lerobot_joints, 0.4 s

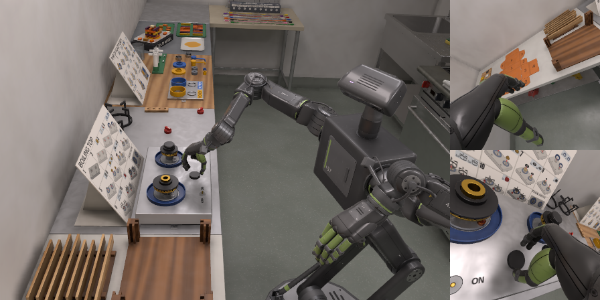R joints 107 59 -116 112 -124 82 -78, 494 -344 97, -1 -1 -100, 71 -70 0, 47, tips 15 15 124, 24 77 125, 6 78 125, -10 40 65, -21 39 59. L joints 34 110 4 120 108 -81 30, 333 374 353, 0 0 -100, -100 0 0, 96, tips 15 12 123, 21 -106 124, 4 -106 125, -13 -107 122, -28 -104 102. Torso joints 403. Base. Camera 831 933 1060, -28 -79 -55, -95 30 5
{"right_j1.pos": 106.7, "right_j2.pos": 59.5, "right_j3.pos": -116.4, "right_j4.pos": 111.5, "right_j5.pos": -123.7, "right_j6.pos": 81.9, "right_j7.pos": -78.5, "right_grip.pos": 49, "right_thumb_x.pos": 15.2, "right_thumb_y.pos": 15.2, "right_thumb_z.pos": 124.1, "right_index_x.pos": 23.6, "right_index_y.pos": 76.7, "right_index_z.pos": 125.1, "right_middle_x.pos": 6.1, "right_middle_y.pos": 78.2, "right_middle_z.pos": 125.4, "right_ring_x.pos": -10.1, "right_ring_y.pos": 40.0, "right_ring_z.pos": 65.2, "right_little_x.pos": -21.2, "right_little_y.pos": 39.0, "right_little_z.pos": 59.3, "left_j1.pos": 34.1, "left_j2.pos": 110.0, "left_j3.pos": 4.1, "left_j4.pos": 119.9, "left_j5.pos": 108.0, "left_j6.pos": -81.1, "left_j7.pos": 29.8, "left_grip.pos": 100, "left_thumb_x.pos": 15.0, "left_thumb_y.pos": 12.0, "left_thumb_z.pos": 123.1, "left_index_x.pos": 21.1, "left_index_y.pos": -105.7, "left_index_z.pos": 124.2, "left_middle_x.pos": 4.0, "left_middle_y.pos": -106.2, "left_middle_z.pos": 125.3, "left_ring_x.pos": -12.6, "left_ring_y.pos": -106.9, "left_ring_z.pos": 121.5, "left_little_x.pos": -28.2, "left_little_y.pos": -104.4, "left_little_z.pos": 102.2, "t1.pos": 403.0, "forward.pos": 0.0, "left.pos": 0.0, "turn_left.pos": 0.0}

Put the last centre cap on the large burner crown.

{"right_j1.pos": 106.6, "right_j2.pos": 60.4, "right_j3.pos": -116.5, "right_j4.pos": 112.2, "right_j5.pos": -124.6, "right_j6.pos": 80.5, "right_j7.pos": -80.1, "right_grip.pos": 50, "right_thumb_x.pos": 15.2, "right_thumb_y.pos": 15.5, "right_thumb_z.pos": 124.6, "right_index_x.pos": 23.6, "right_index_y.pos": 78.0, "right_index_z.pos": 124.6, "right_middle_x.pos": 6.1, "right_middle_y.pos": 78.2, "right_middle_z.pos": 125.6, "right_ring_x.pos": -10.1, "right_ring_y.pos": 40.8, "right_ring_z.pos": 65.7, "right_little_x.pos": -21.2, "right_little_y.pos": 39.1, "right_little_z.pos": 60.3, "left_j1.pos": 34.1, "left_j2.pos": 110.0, "left_j3.pos": 4.1, "left_j4.pos": 119.9, "left_j5.pos": 108.0, "left_j6.pos": -81.1, "left_j7.pos": 29.8, "left_grip.pos": 100, "left_thumb_x.pos": 15.0, "left_thumb_y.pos": 12.0, "left_thumb_z.pos": 123.1, "left_index_x.pos": 21.1, "left_index_y.pos": -105.7, "left_index_z.pos": 124.2, "left_middle_x.pos": 4.0, "left_middle_y.pos": -106.2, "left_middle_z.pos": 125.3, "left_ring_x.pos": -12.6, "left_ring_y.pos": -106.9, "left_ring_z.pos": 121.5, "left_little_x.pos": -28.2, "left_little_y.pos": -104.4, "left_little_z.pos": 102.2, "t1.pos": 403.0, "forward.pos": -0.1, "left.pos": 0.0, "turn_left.pos": 0.0}
